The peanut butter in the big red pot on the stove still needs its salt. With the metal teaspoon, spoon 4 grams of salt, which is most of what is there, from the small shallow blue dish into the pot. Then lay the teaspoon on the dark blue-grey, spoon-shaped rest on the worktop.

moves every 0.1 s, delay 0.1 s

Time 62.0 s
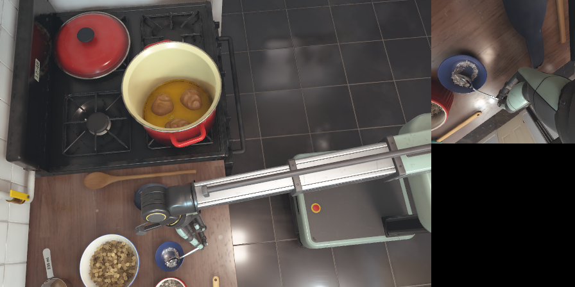C573 R492753248551540424512585552000t514540624i523551626m506553625r489543556e491706280

R504500496490509500500
R504499497491508502500
R504498497492507504500
R504496498493506506500
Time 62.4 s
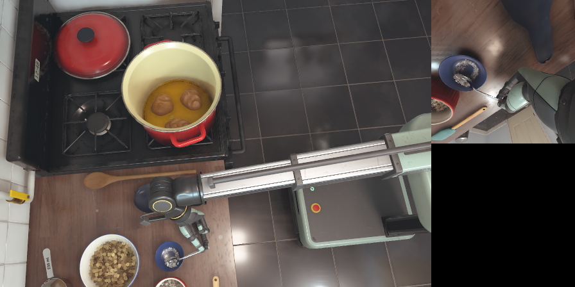C573 R493753247543531415516590541000t514540624i523551626m506553625r489543556e496709284

R504494498493506507500
R504492498492506509500
R503491499492507510500
R503490499491507512500
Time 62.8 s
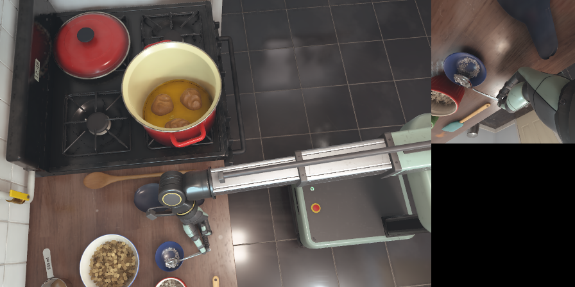C573 R494751246535527410511594532000t514540624i523551626m506553625r489543556e502708287

R502489500491507513500
R501492501493505510500
hold
R500498501
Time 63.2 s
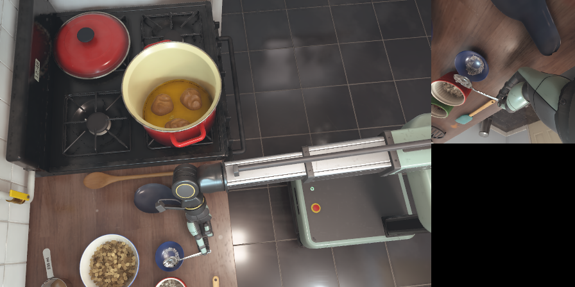C573 R494748245525522406501597523000t514540624i523551626m506553625r489543556e510707291

R500499500499501501500
hold
hold
hold
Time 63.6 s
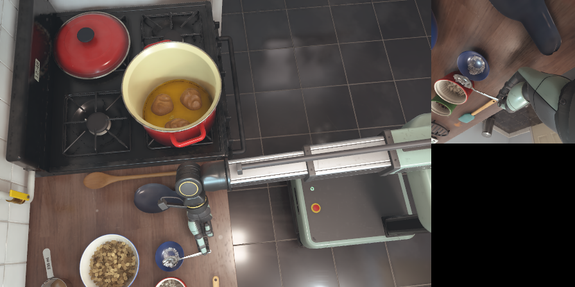C573 R494748245524521405500598522000t514540624i523551626m506553625r489543556e510707291

hold
hold
hold
R502488494493513502500
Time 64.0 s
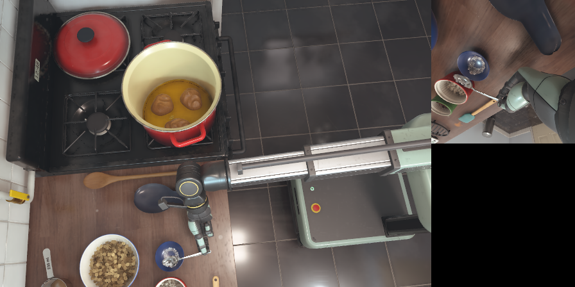C573 R494748245524521405500598522000t514540624i523551626m506553625r489543556e510707291

R504476487487526505500
R505463487484534507500
R503455491486535507500
R501447501491531506500
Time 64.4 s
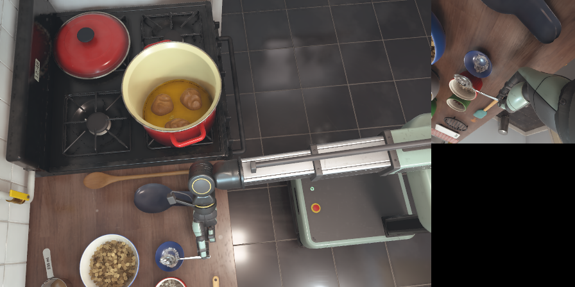C573 R494740242498510401499600510000t514540624i523551626m506553625r489543556e526704292

R499441509496527505500
R499435520499523504500
R499433529500521503500
R499436538500518502500
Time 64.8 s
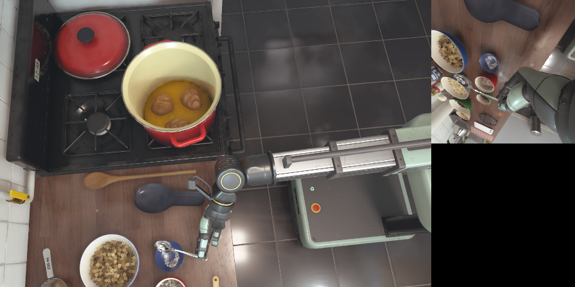C573 R493721245469504405496600506000t514540624i523551626m506553625r489543556e539689294

R499442544500517501500
R499451552499515501500
R499459559499515500500
R498466569499514499500
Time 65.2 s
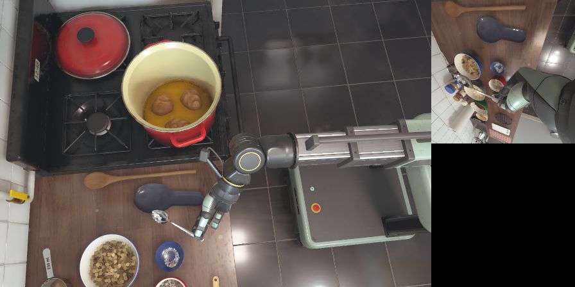C573 R491703260452504413496600507000t514540624i523551626m506553625r489543556e546675304

R498470575498513498500
R498476579498511498500
R499481579497509497500
R499484578496508493500
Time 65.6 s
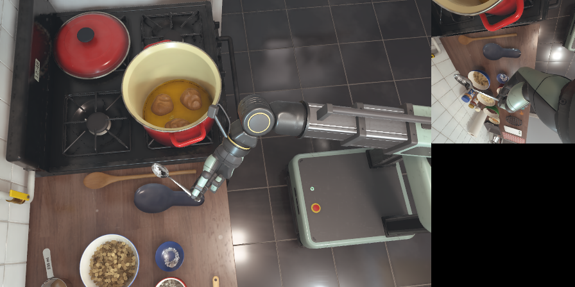C573 R490694284440504420499600506000t514540624i523551626m506553625r489543556e548668321

R499485576494507489500
R499484570491505484500
R498482564487504480500
R496482553479504476500
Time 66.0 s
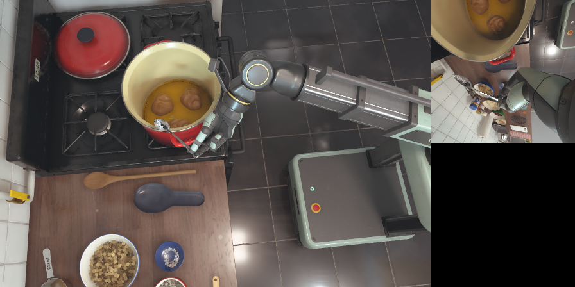C573 R489689308435507424512599498000t514540624i523551626m506553625r489543556e544662341

R493483544470504473500
R489486536462505471500
R486489532458506470500
R484492529459507471500
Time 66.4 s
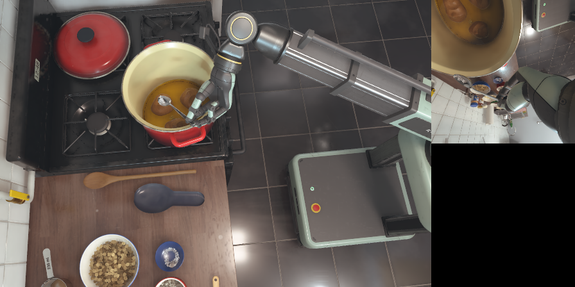C573 R487683322432503427540585466000t514540624i523551626m506553625r489543556e534662360

R483493525462508474500
R484495521466508476500
R485496518470508479500
R489498512480506486500
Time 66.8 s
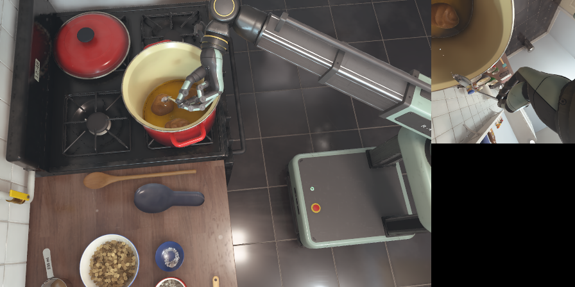C573 R481681331425495434556549433000t514540624i523551626m506553625r489543556e527671372

R493499507
R497499503496502497500
hold
R500499500499500500500
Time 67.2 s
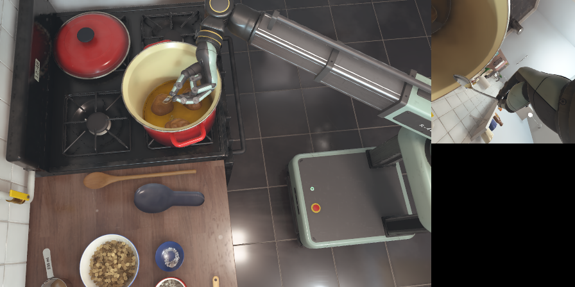C573 R479681333422495438557534425000t514540624i523551626m506553625r489543556e526673374

hold
hold
hold
hold
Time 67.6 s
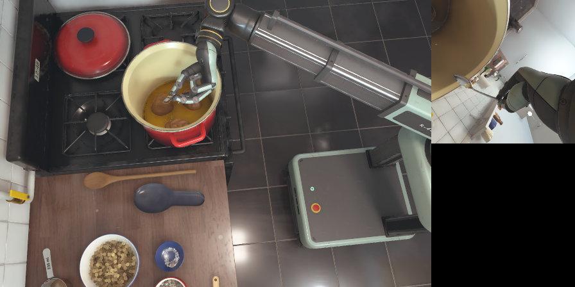C573 R479680333422494438557534425000t514540624i523551626m506553625r489543556e526673374

Rt502516494i498489495
R499500499
hold
Rt503519492i496491496
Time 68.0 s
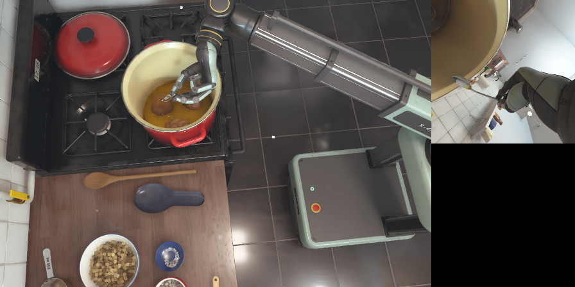C573 R479680333422494438557534425000t514540624i525549625m506553625r489543556e526673374

R500500499
hold
hold
hold
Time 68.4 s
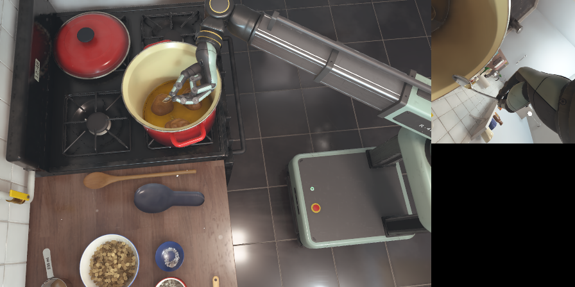C573 R479681333422494438557534425000t514540624i523551625m506553625r489543556e526673374

hold
hold
hold
hold
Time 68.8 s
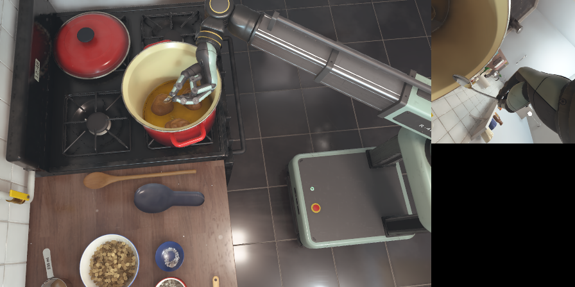C573 R479681333422494438557534425000t514540624i523551625m506553625r489543556e526673374

hold
hold
hold
hold
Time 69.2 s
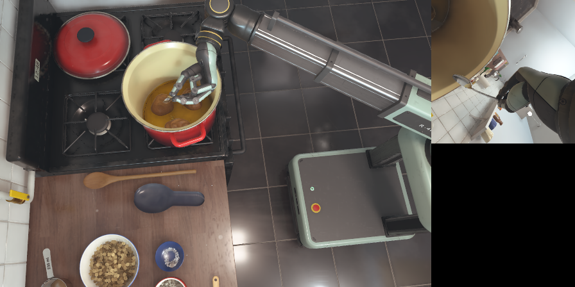C573 R479681333422494438557534425000t514540624i523551625m506553625r489543556e526673374

hold
hold
Rt502518493i498489496
hold
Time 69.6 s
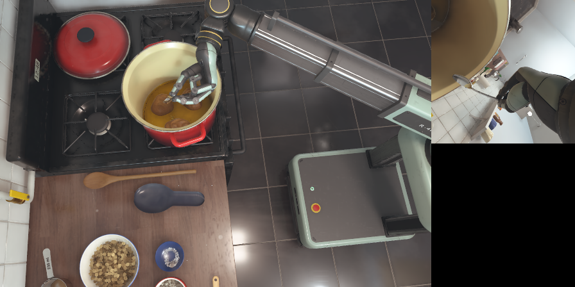C573 R479681333422494438557534425000t514540624i523551625m506553625r489543556e526673374

hold
hold
hold
hold
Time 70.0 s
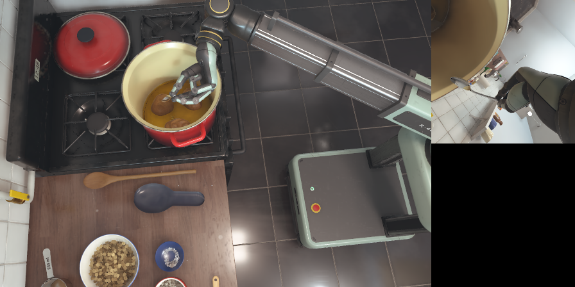C573 R479681333422494438557534425000t514540624i525550626m506553625r489543556e526673374

hold
hold
hold
hold
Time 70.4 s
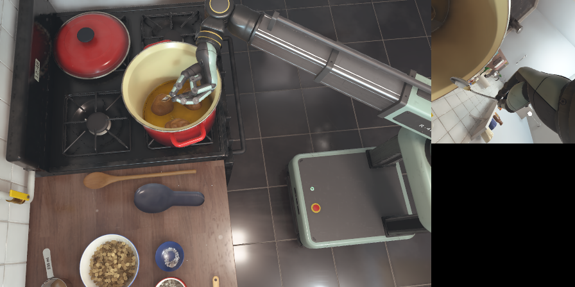C573 R479681333422494438557534425000t514540624i525550625m506553625r489543556e526673374

hold
hold
R503493487508499505500
R507488473516498511500
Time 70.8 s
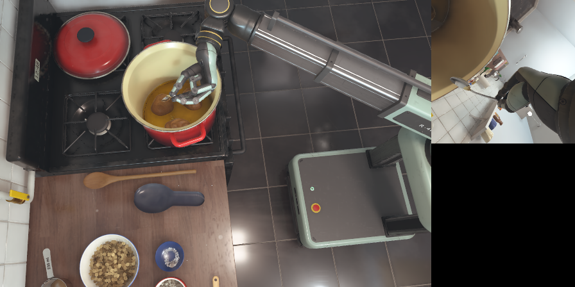C573 R479681333422494438557534425000t514540624i525550625m506553625r489543556e526673373

R510488458523494515500
R512494448528489515500
R512504439534482515500
R513513430540474513500
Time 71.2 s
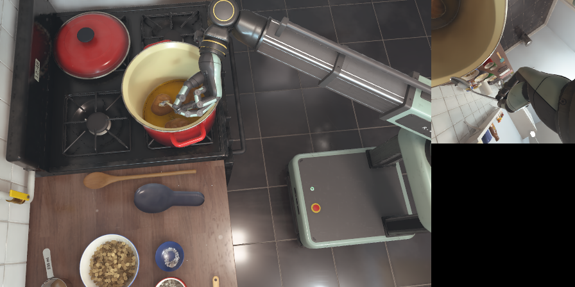C573 R482678319428498431555560441000t514540624i525550626m506553625r489543556e528662358

R514517424544467511500
R513518423547462507500
R511521429545460503500
R509525436544459500500
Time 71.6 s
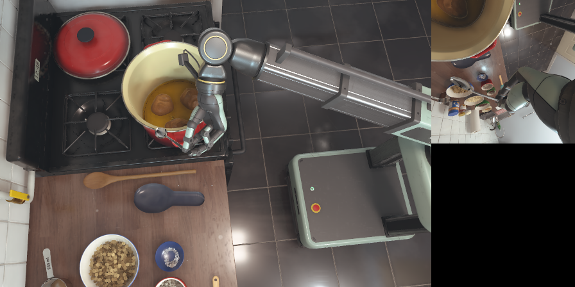C573 R488685295455528415556583498000t514540624i525550626m506553625r489543556e521651329

R508537444543458501500
R507548449544456503500
R504555454543455502500
R500556459542455500500
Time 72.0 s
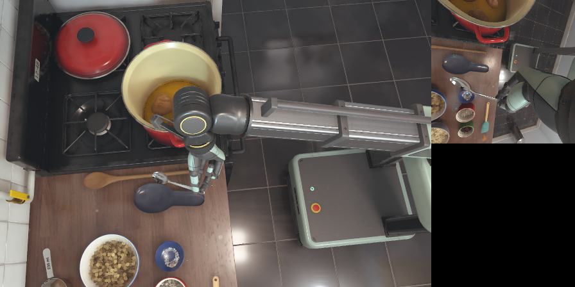C573 R493699277492567426539570560000t514540624i525550626m506553625r489543556e513652294

R495553463543457497500
R490550465544458495500
R485548466548458496500
R481547466550458497500
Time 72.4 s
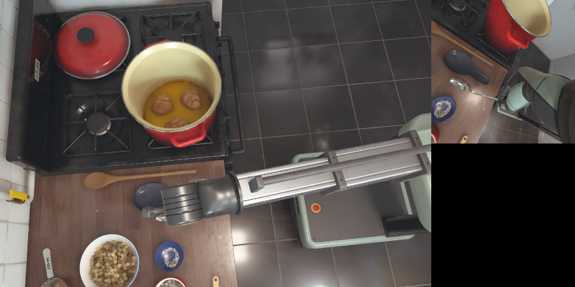C573 R493717267520593469501532595000t514540624i525550625m506553625r489543556e509667259

R480545469549459499500
R481541474545461500500
R485536482539466501500
R488531489533470501500
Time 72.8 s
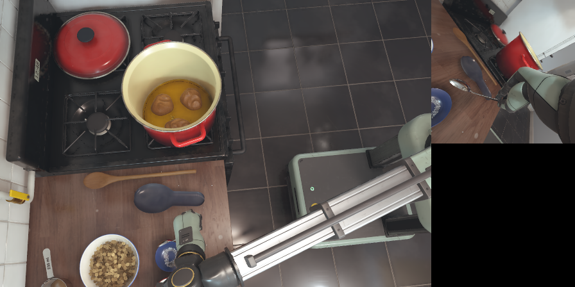C573 R487731259522593530458481589000t514540624i525549625m506553625r489543556e514691230

R491527494525476501500
R493525497519482500500t504519493
R496525499511489500500
R497524501
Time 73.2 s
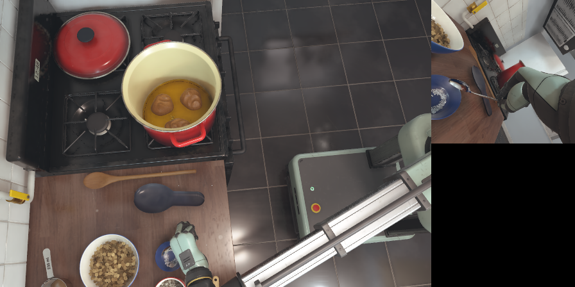C573 R484739257509580559437459566000t514540624i525549625m506553625r489543556e521707224

R499521501i496490495
R499516501
R500511501498500500500
R500508500496501499500
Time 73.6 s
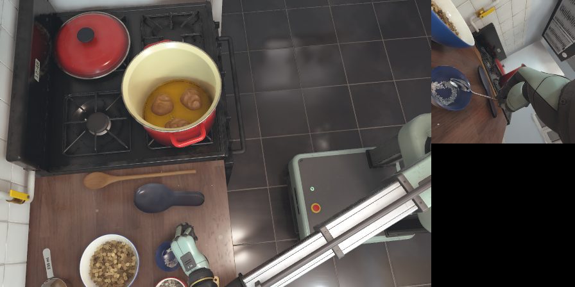C573 R483746257507578562436457563000t514540624i525550625m506553625r489543556e521713223

R499506500492503497500
R499505500488505495500
R498504500486506494500
R499503500486506493500
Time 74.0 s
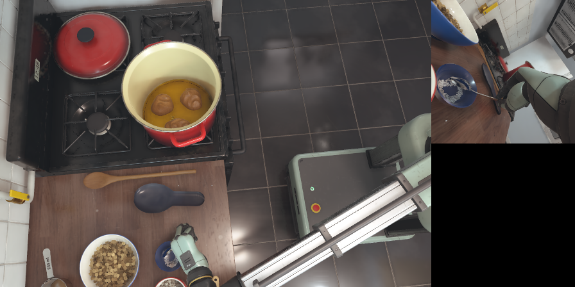C573 R483748257512583554436465569000t514540624i525550625m506553625r489543556e518710225

R499502499487504493500
R499501499489503494500
R499500499491501495500
R498500500493499495500
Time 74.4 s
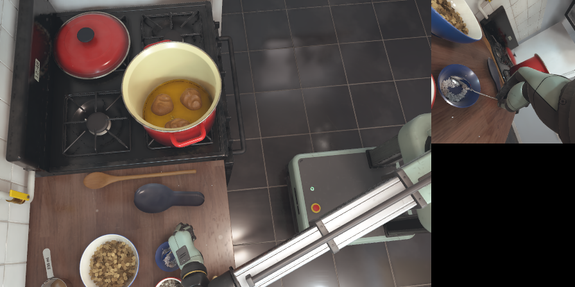C573 R483749256521588542438479576000t514540624i525550625m506553625r489543556e514706228

R498499501494496496500
R497499501496494496500
R498499501497492496500
R498499501497492496500
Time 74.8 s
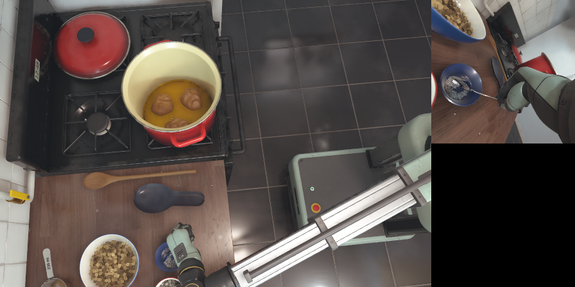C573 R483749256524590537434487574000t514540624i525550625m506553625r489543556e514704230

R499499501497493496500
R500499500496496496500
R500499500494499494500
R501499500492502492500
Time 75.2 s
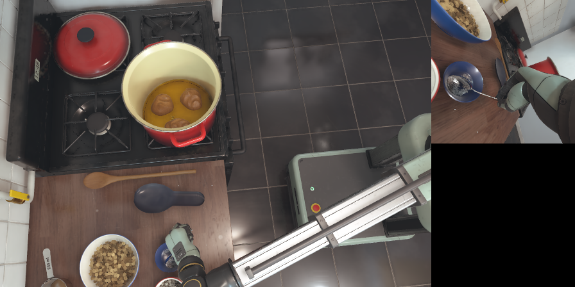C573 R483749256526590536428493569000t515540624i525550625m506553625r489543556e514702232

R501499500489505490500
R502499501488507489500
R502499501487507488500
R502499502487507488500
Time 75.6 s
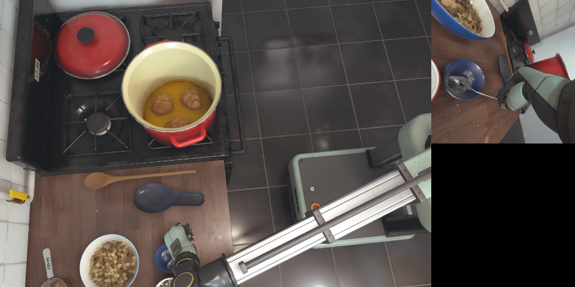C573 R483749255537590524432508573000t515540624i525550625m506553625r489543556e508698236

R501500503487506488500
R500501504489505489500
R499501504490503490500
R498501504491501491500i495488495
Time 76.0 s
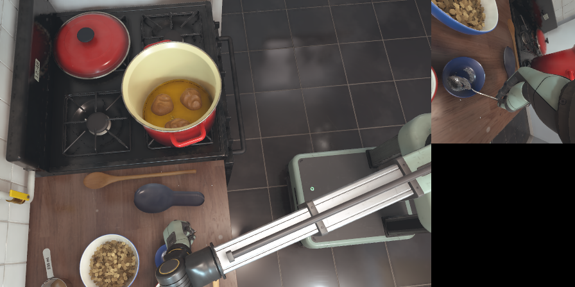C573 R484750255550586510439526575000t515540624i525550625m506553625r489543556e501696242

R498501504492500491500
R498501504492501492500
R500502504491504491500
R502503504489507491500
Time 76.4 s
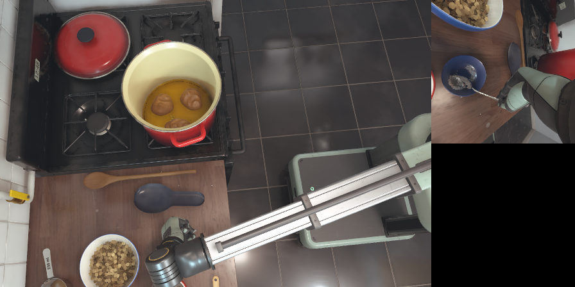C573 R484750256558581502443539573000t514540624i522551626m506553625r489543556e495695247

R504504502486509490500
R505504502485511491500
R506505501484513491500
R508506500483515492500
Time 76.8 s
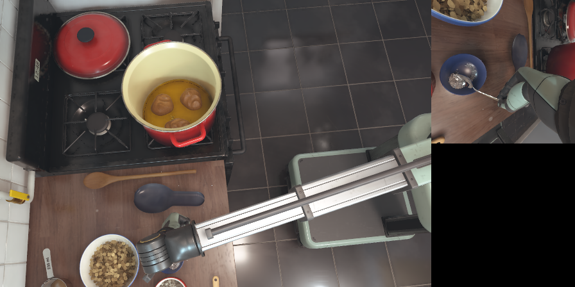C573 R486751256566574484456555571000t514540624i522551626m506553625r489543556e490696256

R509506499482516492500
R511505498482517493500
R511504498481518494500
R511502497480519495500
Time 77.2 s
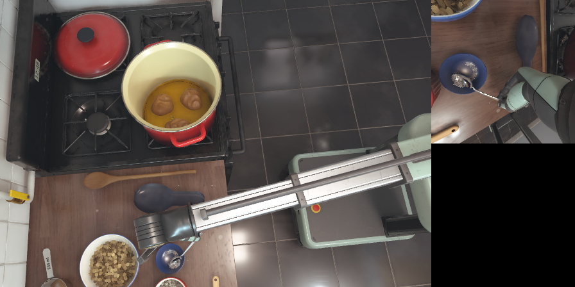C573 R489753254566562459473571565000t514540624i522551626m506553625r489543556e490700267

R510499498478519496500
R508497498475519497500t503518492
R506496499474518499500
R505496499475516500500
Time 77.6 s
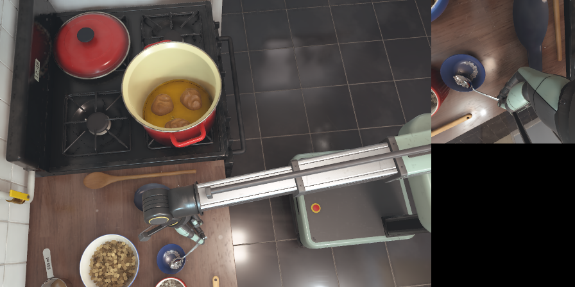C573 R492752252558546432489586549000t514540624i522551626m506552625r489543556e494703281

R503496500482511500500
hold
hold
R500500500
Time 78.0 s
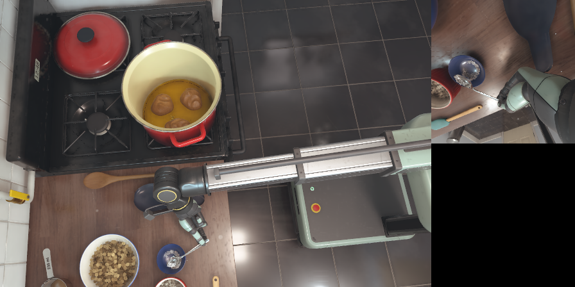C573 R492751251549531419495594533000t514540624i521551626m506552625r489543556e497706288

hold
Rt502518493i499488495m500493497
hold
hold
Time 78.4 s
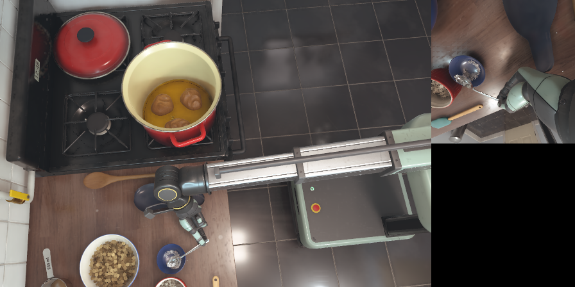C573 R492751251549531418495594533000t514540624i523551626m506553625r489543556e497706288

hold
hold
Ri497490496m499491496
hold
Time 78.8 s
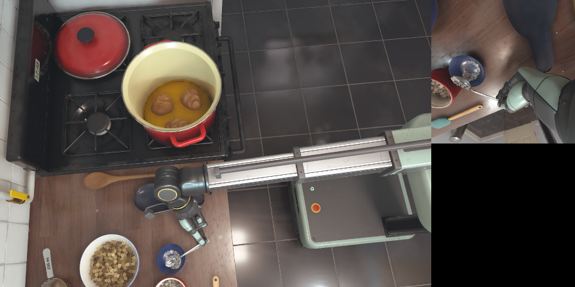C573 R492751251549531418495594533000t514540624i524550626m507553625r489543556e497706288

hold
hold
hold
hold
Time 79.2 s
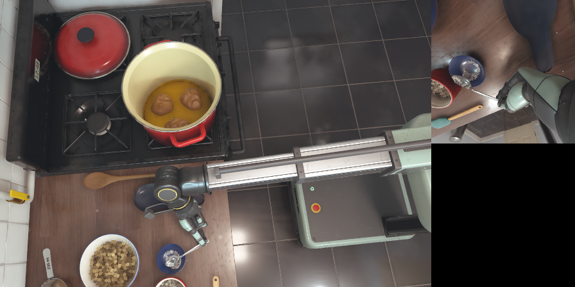C573 R492751251549531418495594533000t514540624i524550626m507552625r489543556e497706288

R506492490492516501500
R512484480484531503500
R515475474479541505500
R513469475478543506500
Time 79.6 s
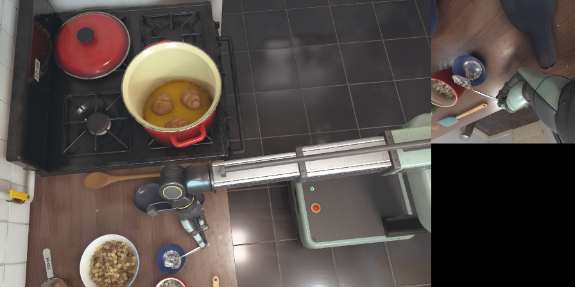C573 R494748247532523408498597524000t514540624i524550626m507552625r489543556e509707291

R508463479482540507500
R504458484487537507500
R501449493493532506500
R500442503497527505500
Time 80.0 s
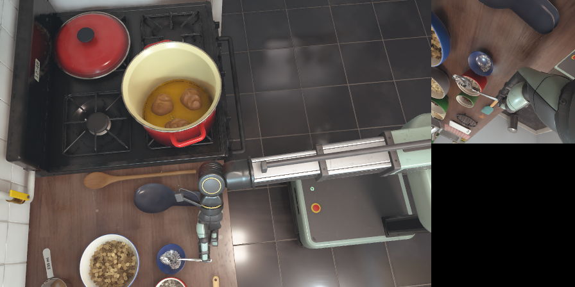C573 R495736240489506401498600507000t514540624i524550626m507552625r489543556e531702291

R499435517499523503500
R499432529500521503500
R498435539500519502500
R498442547500517502500
